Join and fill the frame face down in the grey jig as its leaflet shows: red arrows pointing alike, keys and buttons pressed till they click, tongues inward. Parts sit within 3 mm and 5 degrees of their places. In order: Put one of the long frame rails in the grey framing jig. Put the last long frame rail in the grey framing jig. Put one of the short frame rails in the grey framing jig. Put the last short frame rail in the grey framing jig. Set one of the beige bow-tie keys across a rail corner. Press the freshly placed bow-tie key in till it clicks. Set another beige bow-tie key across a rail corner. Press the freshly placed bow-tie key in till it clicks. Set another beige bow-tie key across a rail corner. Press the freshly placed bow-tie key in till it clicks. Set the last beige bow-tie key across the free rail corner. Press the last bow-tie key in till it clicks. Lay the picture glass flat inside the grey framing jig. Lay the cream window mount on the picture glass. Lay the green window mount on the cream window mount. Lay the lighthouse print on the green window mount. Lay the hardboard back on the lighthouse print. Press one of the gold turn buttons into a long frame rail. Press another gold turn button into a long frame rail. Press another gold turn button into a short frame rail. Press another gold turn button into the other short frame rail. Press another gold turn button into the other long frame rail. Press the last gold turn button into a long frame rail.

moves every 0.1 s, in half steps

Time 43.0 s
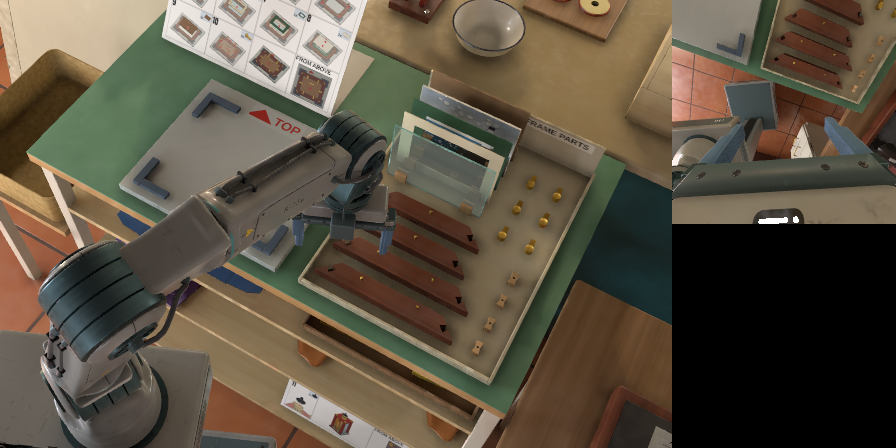C558 R511754401499600499600501491110e450678340

hold
R500494500
R500480500e500482500
R500464500e500464500
R500454500e500454500
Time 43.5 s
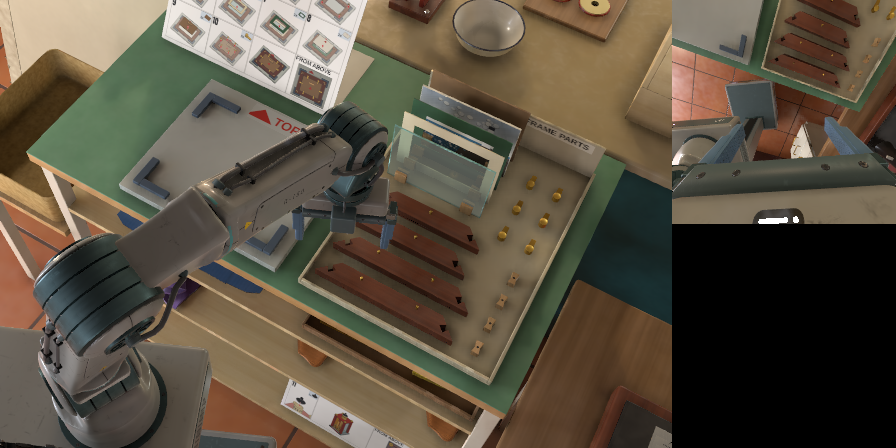C558 R511749401499600499600501491110e450675340

R500460500e500456500
R500472500e502466500
R500488500
hold
hold
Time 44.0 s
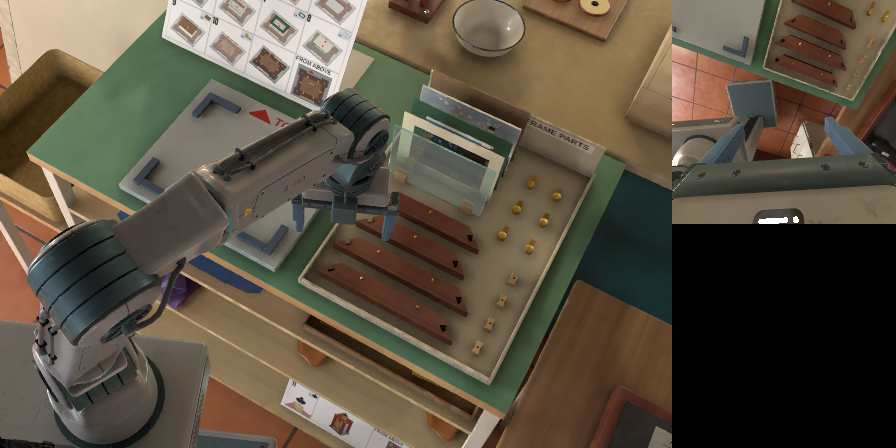C558 R511745401499600499600501491110e450668340

hold
hold
B497500497
B486500486
B470501469
R501498492 B457502455
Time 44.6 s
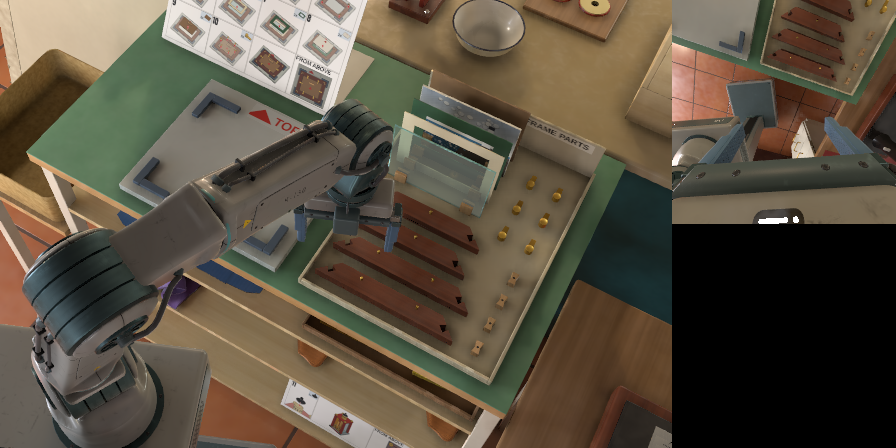C558 R513745393499600499599501487110e450668334

B454502452
B460501460
B475501476
B491500490
R501502506 B500500494
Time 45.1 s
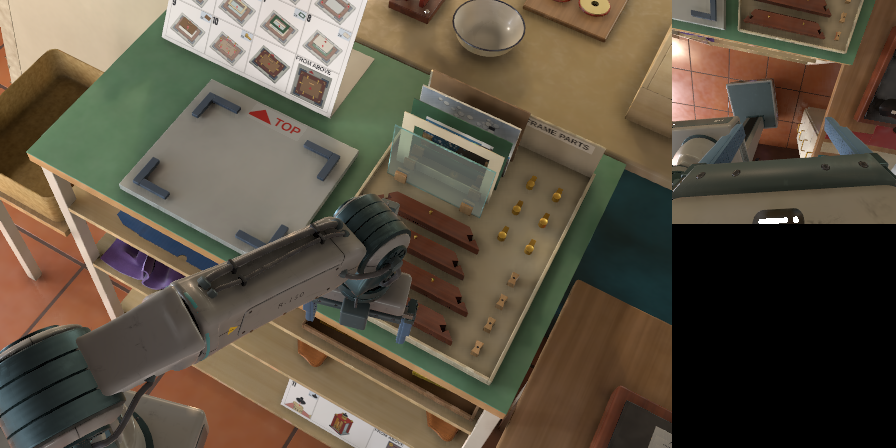C558 R516744364499600500597501475110e446668315

B502500487
B501500476
B500500466
B500500458
B500500451
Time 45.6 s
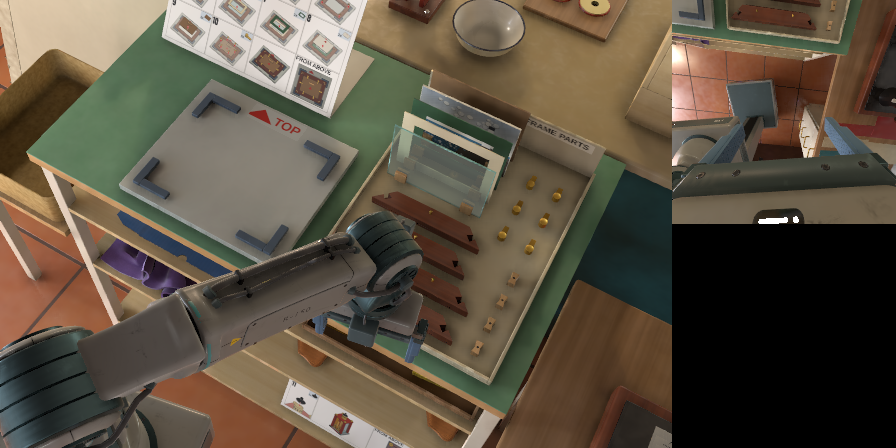C558 R519744357499600499594501467110e445668313

B500500444
R500500498 B500500438
B500500432
B500500427
B500500422
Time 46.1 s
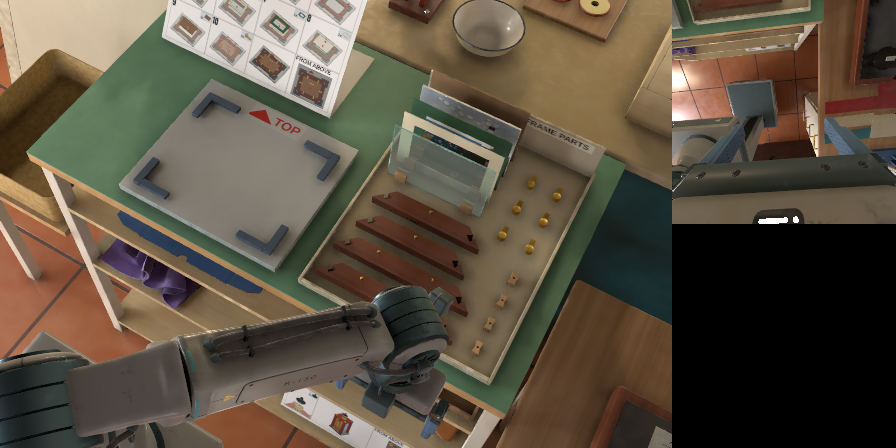C558 R524745334499600500585501447110e443668308

B500500418
B500500414
B500500412
B500500410
B500500410
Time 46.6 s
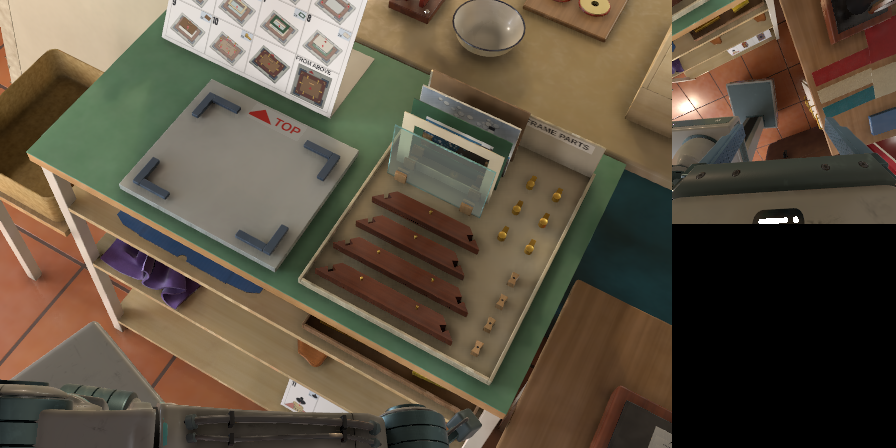C558 R523745303499600500565501424110e437668302

B500500410
B500500412
B500500413
B500500416
B500500420
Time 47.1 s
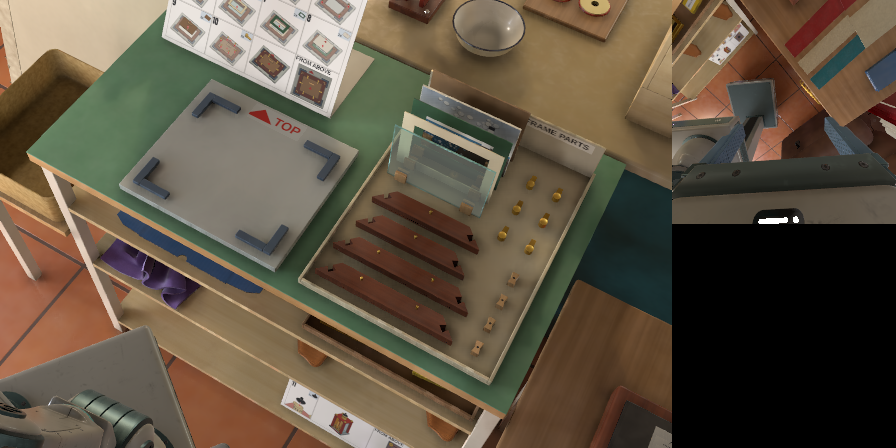C558 R512745273499600500539501408110e430668298

B500500425
B500500429
B500500435
B500500441
B500500449
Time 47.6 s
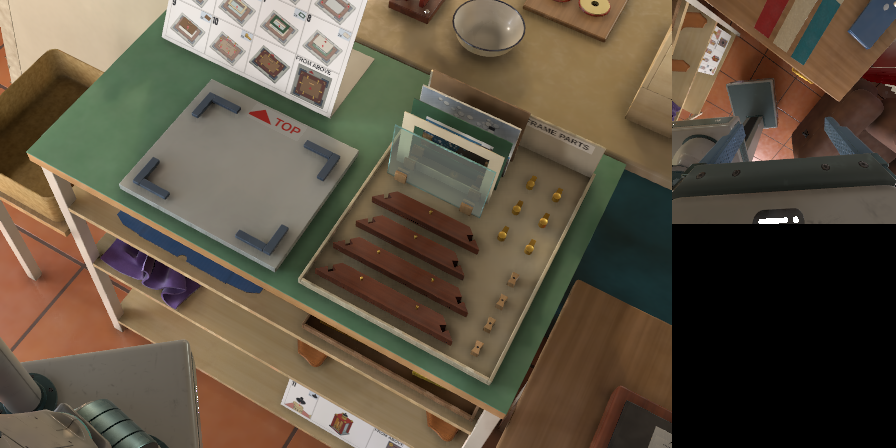C558 R497745252499600501516501401110e424668297

B500500456
B500500464
B500500472
B500500481
R502500502 B500500490
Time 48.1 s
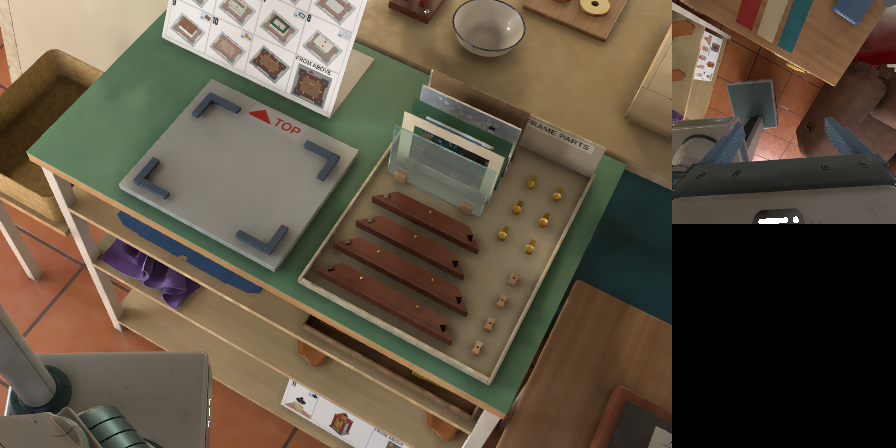C558 R488745243499600501504501400110e421668296

B501500498
B503500508
B506500518
B510500530
R502500502 B515501539
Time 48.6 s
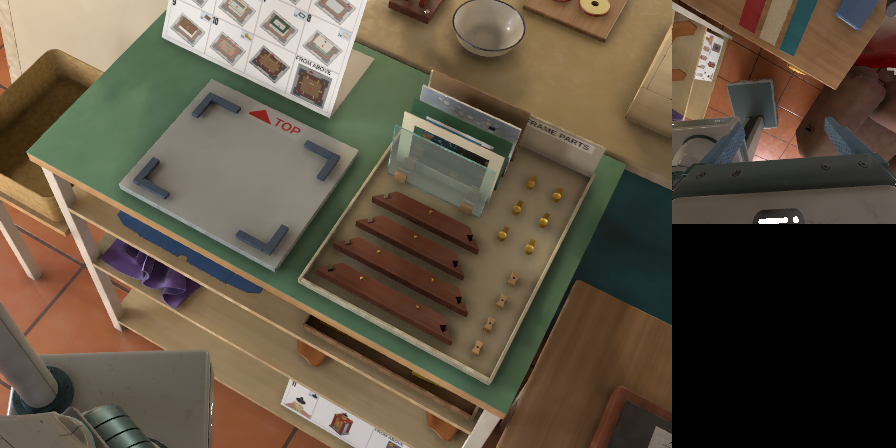C558 R493744246499600501507501400110e424668296

B518501548
B521501556
B524502562
B527502570
R504500502 B529502575
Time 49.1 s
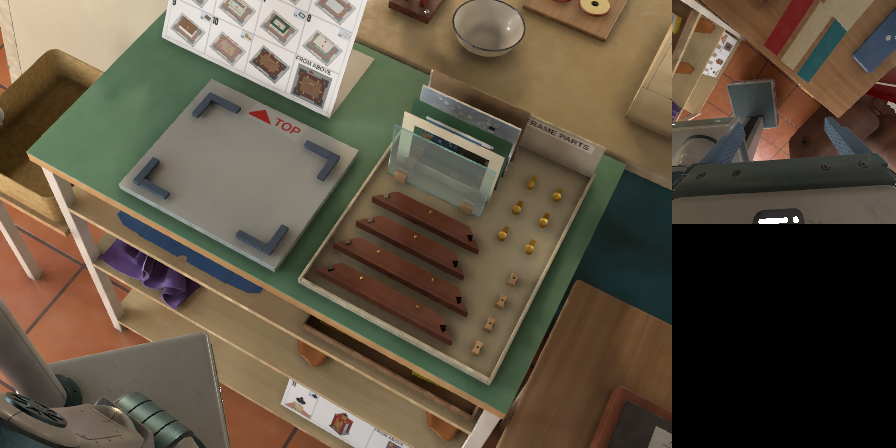C558 R519745264499600501527501404110e441668299

B530502578
B532503582
B533503586
B533503586
B533503584
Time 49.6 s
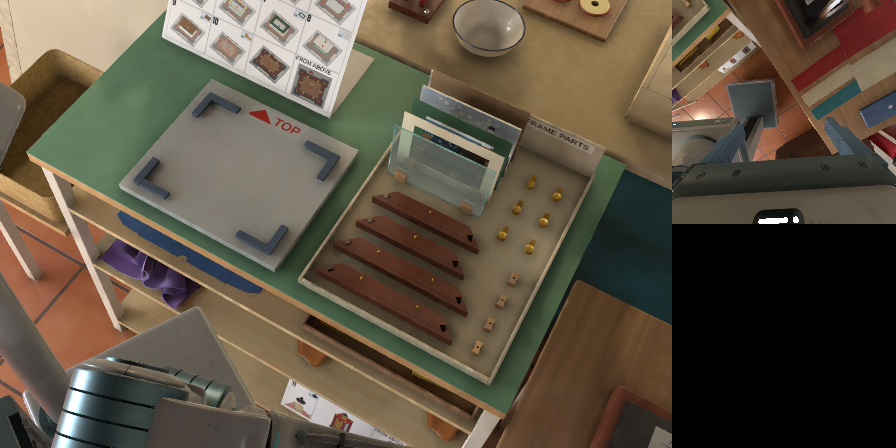C558 R548745298499600500554501416110e463668309

B532503583
B532503581
B530503578
B528502572
B525502566
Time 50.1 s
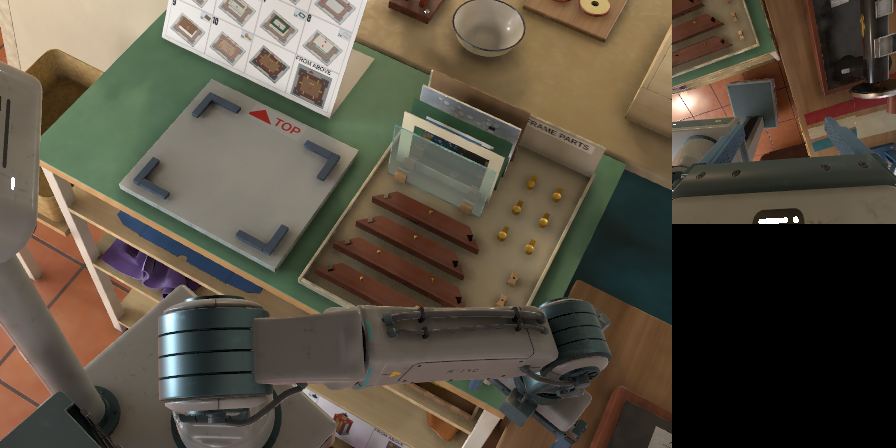C558 R565745338499600500576501435110e481668324

B523502559
B520502553
B517501543
B513501534
R500498496 B510501525
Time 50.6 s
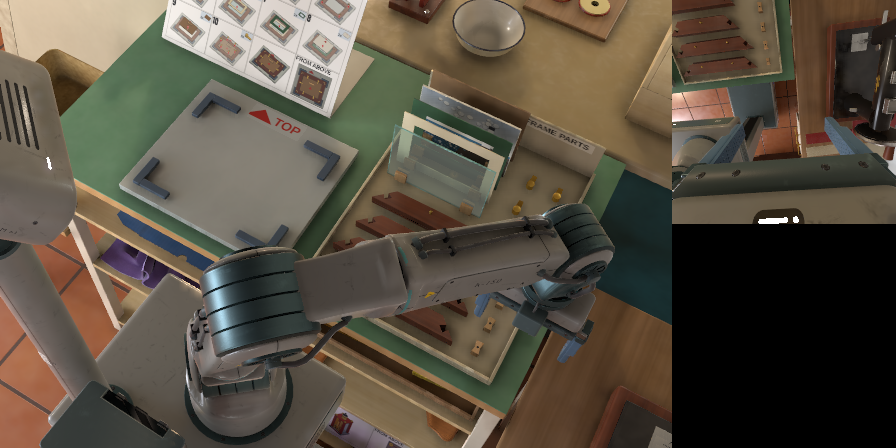C558 R570745364499600500586501449110e489668336

B506501517
hold
R500500498
hold
hold
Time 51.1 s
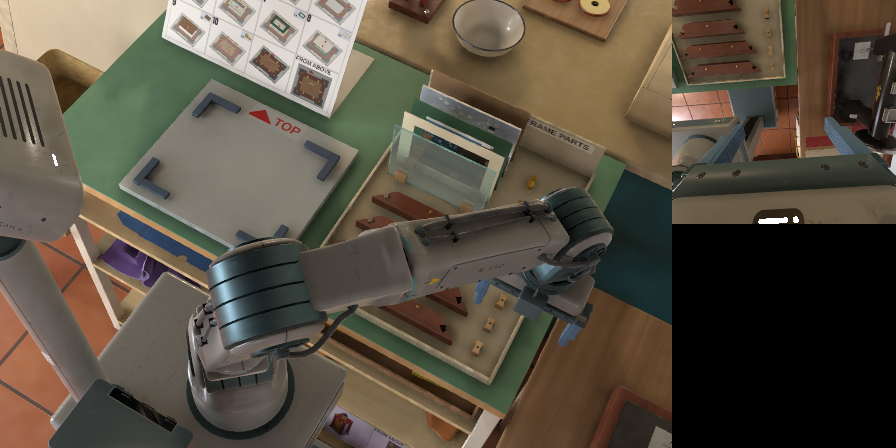C558 R570744368499600500587501451110e490668338

hold
R496506504500496500500 B500500500
R493514509500490500500
R481536524500476500500
R467560542500460500500
